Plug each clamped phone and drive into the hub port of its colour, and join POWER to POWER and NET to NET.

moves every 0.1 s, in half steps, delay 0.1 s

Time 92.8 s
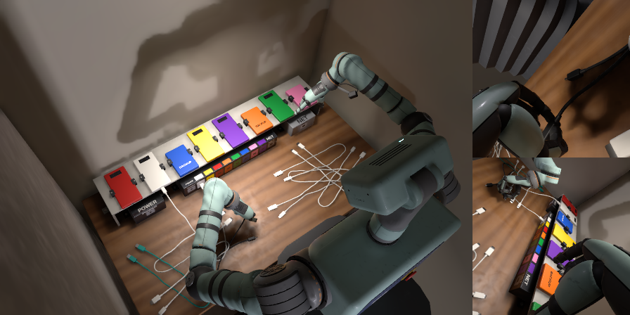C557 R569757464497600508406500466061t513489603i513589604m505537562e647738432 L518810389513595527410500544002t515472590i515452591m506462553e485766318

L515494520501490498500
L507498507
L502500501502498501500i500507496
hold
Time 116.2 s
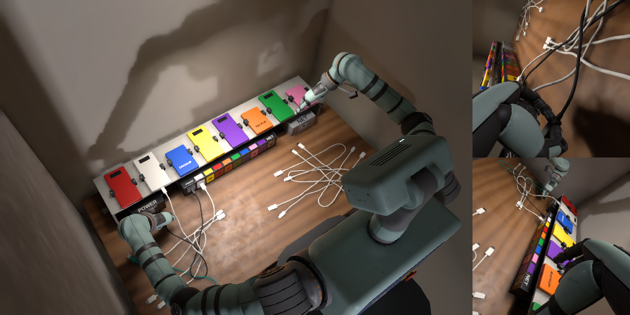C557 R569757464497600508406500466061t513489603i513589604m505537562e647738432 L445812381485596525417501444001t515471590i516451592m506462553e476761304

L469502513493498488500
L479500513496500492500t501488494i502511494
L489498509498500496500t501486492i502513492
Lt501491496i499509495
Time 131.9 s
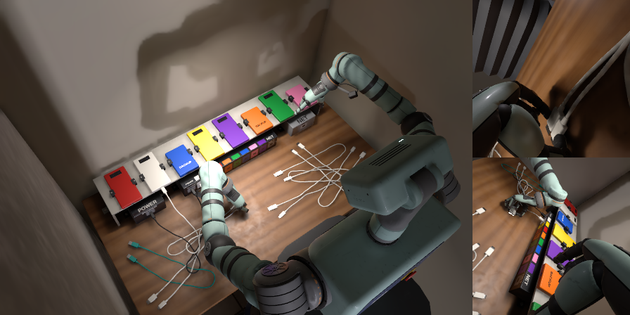C557 R569757464497600508406500466061t513489603i513589604m505537562e647738432 L512817402520595523424500565015t514482591i514445592m506462553e496763339

L530506516500494500500
L522506510500496500500
L511506505
L503504499500498500500
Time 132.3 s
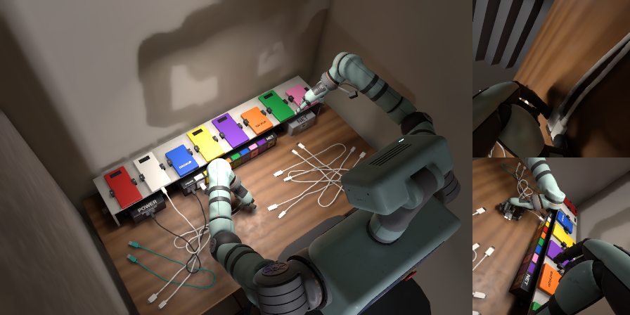C557 R570757464497600508406500466061t513489603i513589604m505537562e647738432 L518818405519595524421500562015t514482591i514445592m506462553e500763341

hold
hold
Lt500498499i501505498
Lt500500501i500501500
Lt500501500i500499500
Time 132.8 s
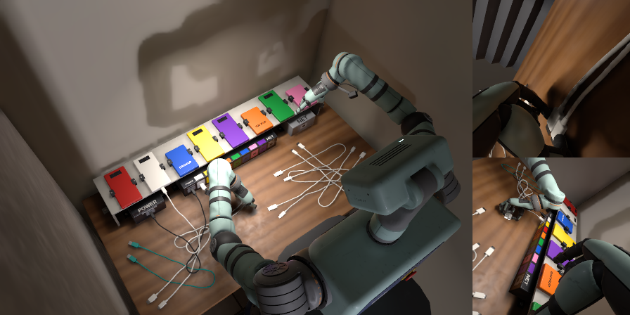C557 R569757464497600508406500466061t513489603i513589604m505537562e647738432 L518818405519595524421500561015t514482591i514445592m506462553e500763341

Lt500502500i500498500
Lt500503500i500498500
Lt500504500i500497500
Lt498509500i498488500m500501504
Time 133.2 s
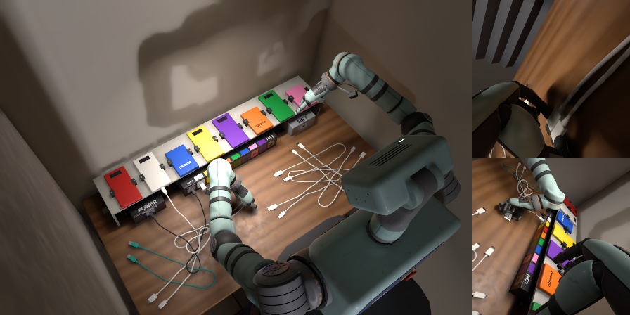C557 R570757464497600508406500466061t513489603i513589604m505537562e647738432 L518818406519595524421500561018t514484591i514444592m506462553e500763341

Lt497510500i498486499m500502506
Lt497509500i498486499m500502506
Lt499506499m500500505
L500500500t501499499i500499500m500499505
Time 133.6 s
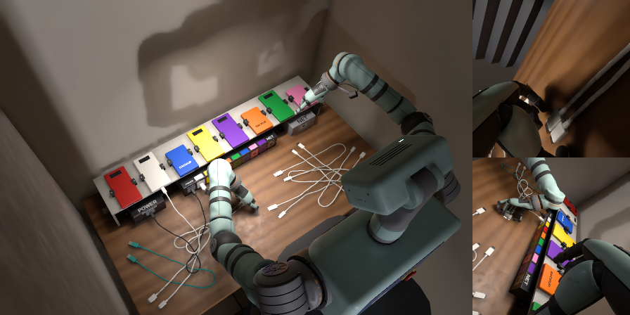C557 R570757464497600508406500466061t513489603i513589604m505537562e647738432 L518818405519595524421500561034t511493591i513429591m506464558e500763341

Lt501496499i500504500m500499503
L501490498t502492500i501507500m499500500
L502476497t501493499i501507499m500500497
L506458499t501499500i500501500m500500501
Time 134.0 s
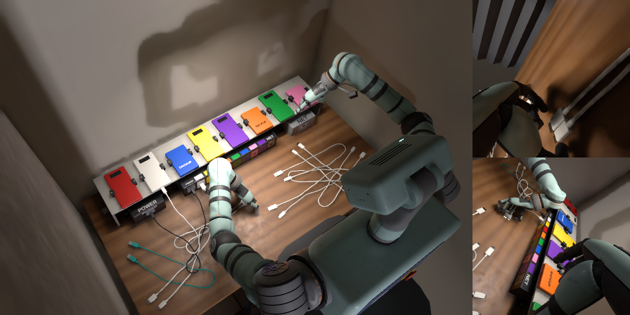C557 R569757464497600508406500466061t513489603i513589604m505537562e647738432 L519816406519595524421500561028t513489591i513433591m505463561e500763341

L511442505t500501500
L513444506t500502500e478482504
L511460502e478482504
L507478500e485488504
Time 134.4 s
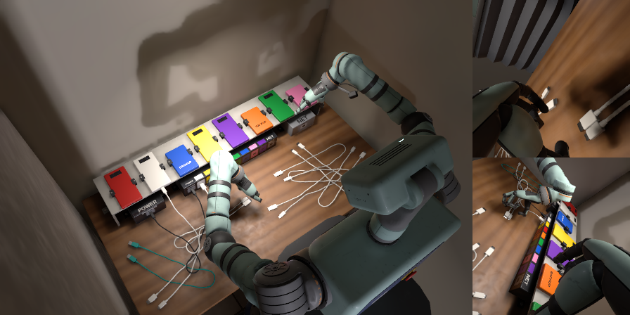C557 R570757464497600508406500466061t513489603i513589604m505537562e647738432 L521805407518595525421500561027t513488591i513433591m505463563e496761341

L503494499
hold
hold
hold
L500520510500510500500t501495500i501505501
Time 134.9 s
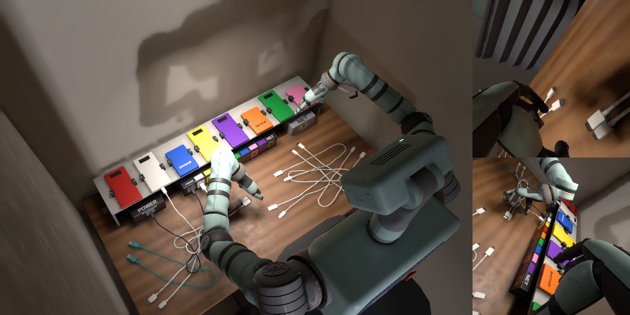C557 R569757464497600508406500466061t513489603i513589604m505537562e647738432 L521803407519595524421500561028t513488591i513433591m505463563e494760341

L501540523500518500500t501489500i501511501
L502552526502518501500i501509500
L501558520503516499500t500499499i500501499m500500499
L500546510502510501500t499505500i500502500m499500500
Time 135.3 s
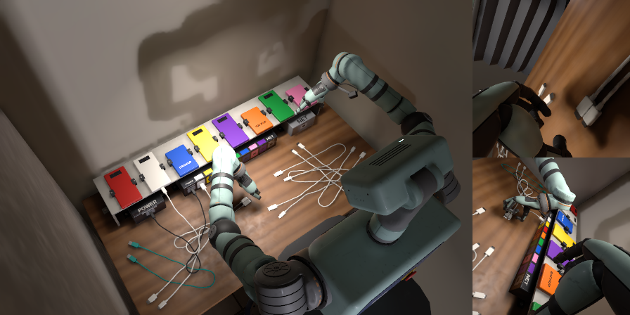C557 R569757464497600508406500466061t513489603i513589604m505537562e647738432 L522810411522595522428500569015t514480591i514441592m505463563e500756349

L501530503502504501500t500501500i500503500
L498520499
L498512496t501496500
L494506491t501495500m501500500
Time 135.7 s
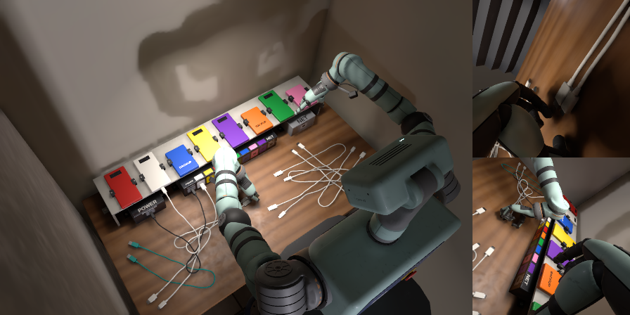C557 R570757464497600508406500466061t513489603i513589604m505537562e647738432 L522818413523595522431500572015t514481591i514443592m505463562e506753355

L486504485t500499499i500502499
L482504480t500497499i501504499m501500498
L480502479t500496499i501505499m500500497
L482502480i501505499
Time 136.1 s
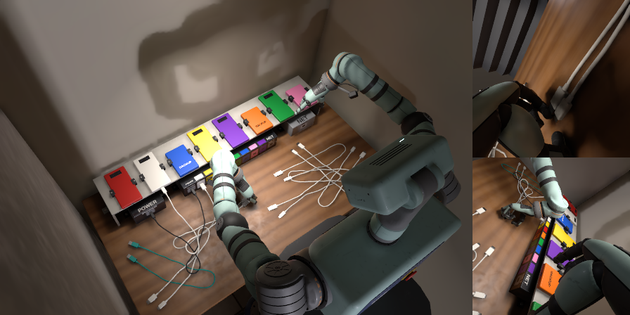C557 R570757464497600508406500466061t513489603i513589604m505537562e648738432 L519819410523595522431500572011t514478590i515445591m506463562e503755352

L484502482t500496499m500500497
L484502482t500501501i499496502m500500502
L482502483i498494502m500500502
L492502490i498493502m500500503
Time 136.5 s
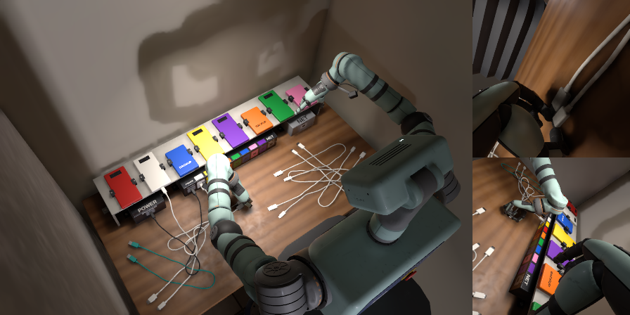C557 R570757464497600508406500466061t513489603i513589604m505537562e647738432 L515819406523595522431500572005t514474589i515449590m505463559e500758347

L501504498m500500502
L503506502i499496502
L506506502i499496502
Lt500502500
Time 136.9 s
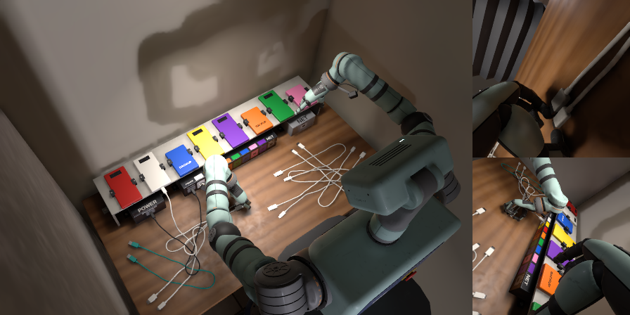C557 R569757464497600508406500466061t513489603i513589604m505537562e647738432 L514819406523595522431500572009t514476590i515444591m505464562e499758347

Lt500502501
Li499497503
L503506499t501501501
L503506499500502500500t500505501i498493503
L504504501500512500500
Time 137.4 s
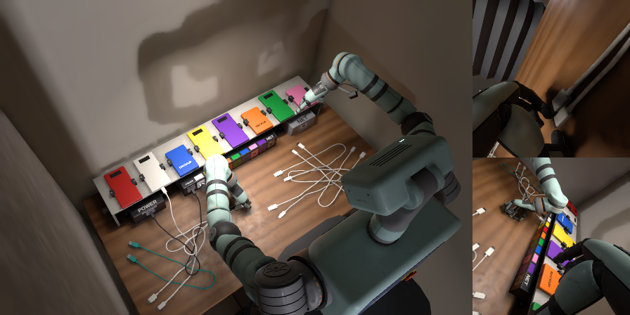C557 R569757464497600508406500466061t513489603i513589604m505537562e647738432 L515818406523595522431500572010t514477590i514444591m505464562e499758347

L504504501500522500500t500505501i498492503
L497504493500516500500t500504500i499493502
L487504487t500502500
L480504484t500500499
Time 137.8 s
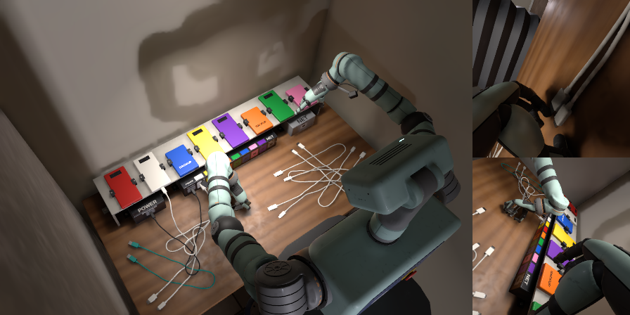C557 R570757464497600508406500466061t513489603i513589604m505537562e647738432 L514818405525595519439500579018t514482591i514439592m505464562e501756350

L478506483t500498500
L480506484i500499501
L480506486t500498500i500501500
Li500502500
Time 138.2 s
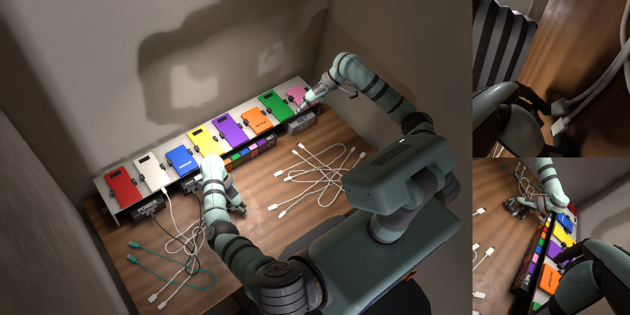C557 R570757464497600508406500466061t513489603i513589604m505537562e647738432 L510818402525595519439500579018t514481591i513436592m505464562e498757347

L499508497i500503500
L503508499i500504500
L504508501
Li501504501
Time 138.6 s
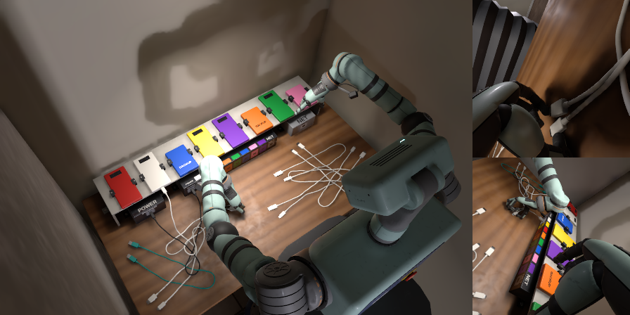C557 R570757464497600508406500466061t513489603i513589604m505537562e647738432 L509818402525595519439501579016t514480590i514438591m505464562e497757346

Lt499501500i500501501
Lt500499500i501503500m500500499
Lt500496499i501505499m500500497
Lt500495498i501506498
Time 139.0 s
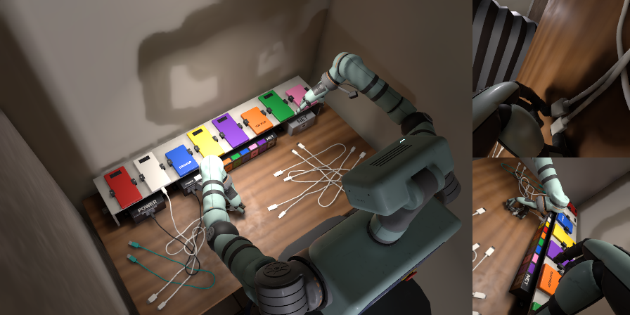C557 R570757464497600508406500466061t513489603i513589604m505537562e647738432 L510819402525595519439501579015t514480590i514440591m505463562e498757347

L499506502t501494499i501506499m500500497
L496502502501500503500t501495499i501505499m500500497
hold
Lt500497500i500503500m500500497
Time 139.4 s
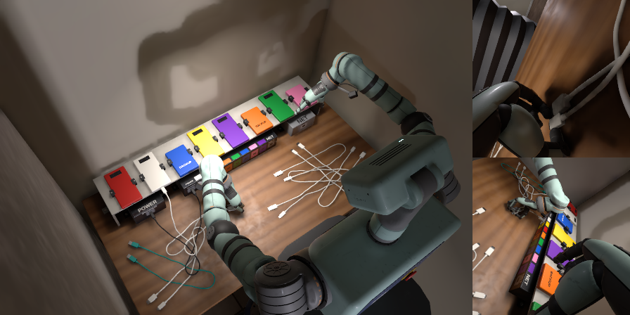C557 R569757464497600508406500466061t513489603i513589604m505537562e647738432 L509819403524595519439500579006t515474589i515446589m505463558e498757347

Lt500498500
Lm500500497
Li500502500
Li500501501m500499498
hold
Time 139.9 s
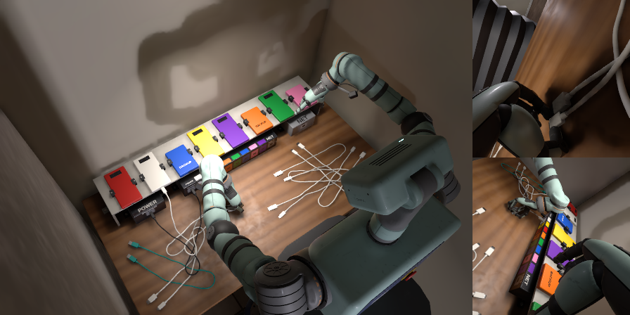C557 R570757464497600508406500466061t513489603i513589604m505537562e647738432 L509819403524595519439500579004t515472589i515448590m505463555e498757347

Lm500500501
Lt500498500i500502500m500500501
Lt500497499i500503499
Lt501496499m500499499
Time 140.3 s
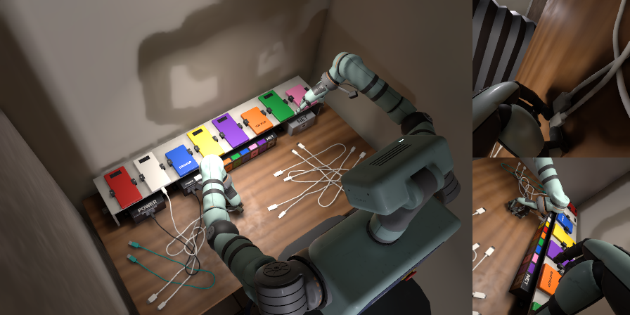C557 R570757464497600508406500466061t513489603i513589604m505537562e647738432 L509819403524595519439500579004t515472589i515448590m505463555e498757347

L500502500i501504499
L501500506500492500500t500498500i500502500
L503498514500482500500t500499500i500501500
L504498522500474500500i500502500m500501501
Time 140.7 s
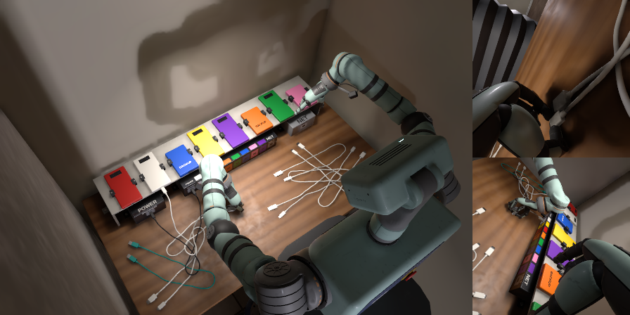C557 R570757464497600508406500466061t513489603i513589604m505537562e647738432 L509819404524595519437500578003t515471589i515449590m505462554e498756347

L504498529500468500500t500498499
L502500528501466498500
L503504524501470498500m500500501
L503506517502480501500i501503499
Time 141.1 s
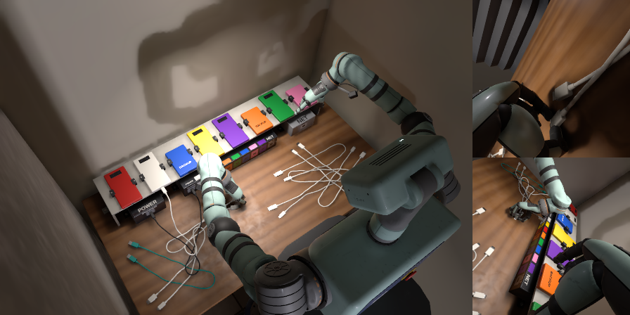C557 R570757464497600508406500466061t513489603i513589604m505537562e647738432 L510818410519595524421500562003t515471590i515449591m505463555e498755349

L503506509502488501500t500498500
hold
Lt500497499i500503499
L500504500500500500500t500496499m500500499
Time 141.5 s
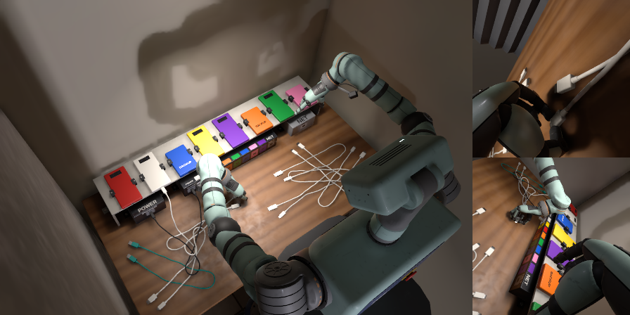C557 R570757464497600508406500466061t513489603i513589604m505537562e647738432 L510819413516595526415500553003t515472590i516449591m505463555e499755349

Lt500495498i500504498
Li501505498m500500498
L501502498t500495498
hold
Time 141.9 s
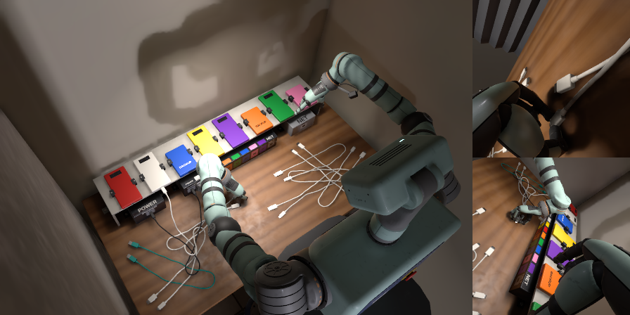C557 R570757464497600508406500466061t513489603i513589604m505537562e647738432 L510819413516595526415500552002t515471589i515449590m505463554e499755349

hold
hold
hold
Lt500498499i500502499
Lt500501500i500499500
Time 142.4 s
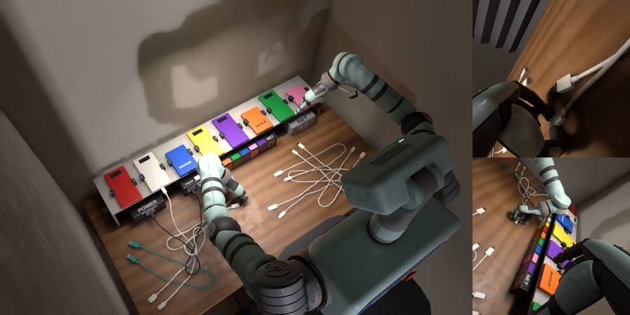C557 R570757464497600508406500466061t513489603i513589604m505537562e647738432 L510819413516595526415500553002t515471590i515449590m505463553e499755349

hold
Lt500502500i500498500
Lt500503500i500497500
Lt499505501i499495500
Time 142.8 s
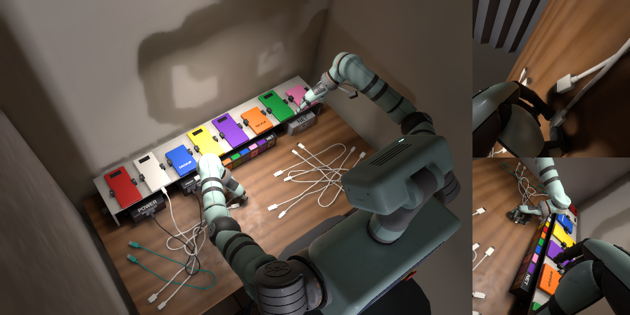C557 R570757464497600508406500466061t513489603i513589604m505537562e647738432 L510819413516595526415500553004t515473590i515448590m505463553e499755349

L499502497t500507502i499494501m500501504
Lt500506501i499494501m500500505
Lt500505501i499495502m500500506
Lm500500505
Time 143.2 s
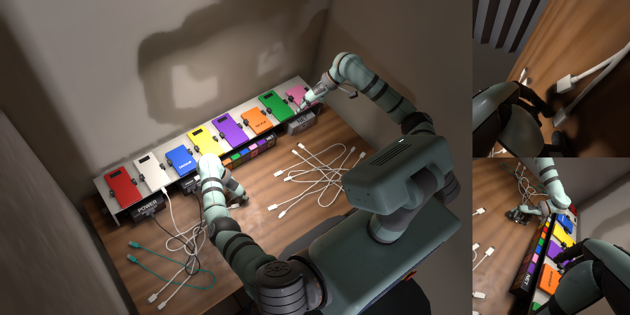C557 R570757464497600508406500466061t513489603i513589604m505537562e647738432 L510819413516595526415500553013t514478590i514442591m505463557e499755349

Lm500500505
L501502498t500498499i500501500m500500503
L499500494500502500500t501495499i501504499m500500499
L493500488500506500500t501492498i501507498m500500497
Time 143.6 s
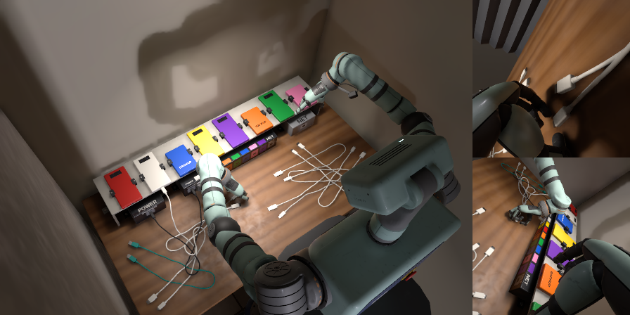C557 R569757464497600508406500466061t513489603i513589604m505537562e647738432 L510818413516595526415500553014t514479590i514442591m505463562e499755349

L491504484500510500500t500501501i500500501m500500501
L493508486500510500500m500500502
L495506489
hold
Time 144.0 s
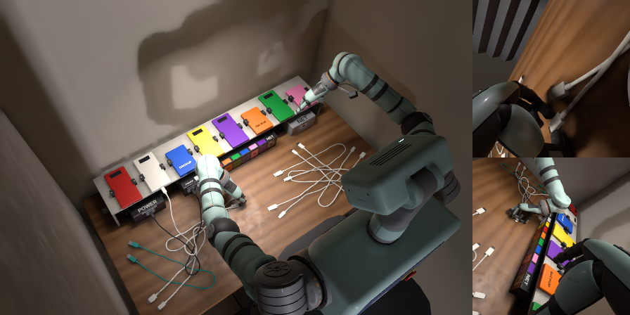C557 R570757464497600508406500466061t513489603i513589604m505537562e647738432 L509819410518595525419500558010t514477590i515445590m505463562e498755348

Li499497501
Li499496502
L498506496500502500500
L492506490499516502500t501502501
L486506485498534503500
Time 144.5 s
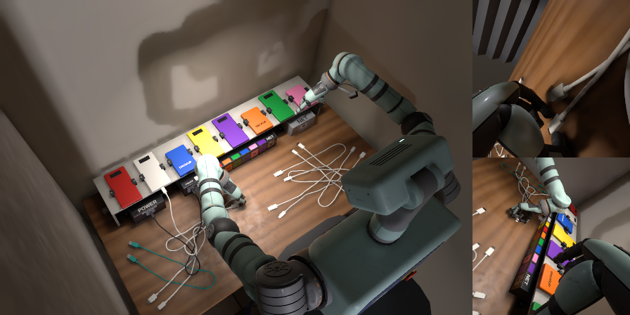C557 R570757464497600508406500466061t513489603i513589604m505537562e647738432 L508819410519595524420500560012t514478590i514443591m505463562e498755348

L487506487498528503500
L494506491499512502500t501499500i500500501
Lt501496499i501504499m500500498
Lt501493498i501507498m500500497
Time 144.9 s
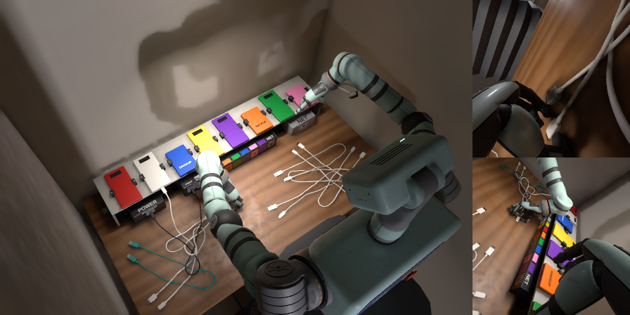C557 R570757464497600508406500466061t513489603i513589604m505537562e647738432 L507818408521596520430500572013t514479590i514442591m505463562e500751353

Lt501493498
Lm500500497
Lt499505501i499495502m500500502
Lt499507502i499494503m500500502
